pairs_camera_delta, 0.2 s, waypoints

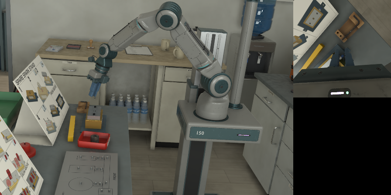R -260 -19 1828, -36 88 30, 56 -6 83, 14. Base. Camera 734, 9 -94 -34

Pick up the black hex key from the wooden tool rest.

position x=-5 y=-2 z=+18 rotation rx=+10.6 ry=-25.9 rz=-5.5 | base forward=+0 left=+0 turn_left=+0.0
